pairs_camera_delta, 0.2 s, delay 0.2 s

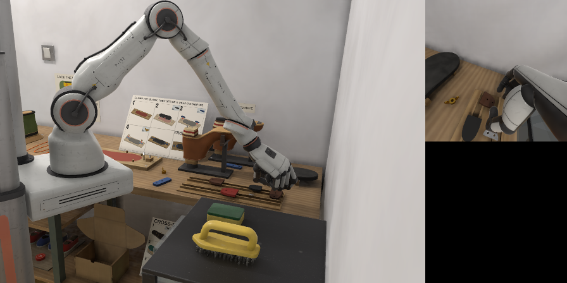R 226 171 1290, 4 84 54, 91 20 -36, 28, tips 23 32 154, 23 101 157, 9 62 105, -14 57 94, -30 56 85. Base. Camera 577, 5 -96 -29

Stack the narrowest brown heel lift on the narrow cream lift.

position x=+0 y=+2 z=+0 rotation rx=-0.2 ry=+0.2 rz=-0.2 thumb thumb_x=+0 thumb_y=+0 thumb_z=+0 index index_x=+0 index_y=+0 index_z=+0 middle middle_x=-1 middle_y=+1 middle_z=+0 ring ring_x=+0 ring_y=+1 ring_z=+0 little little_x=+0 little_y=+1 little_z=+0 | base forward=+0 left=+0 turn_left=+0.0
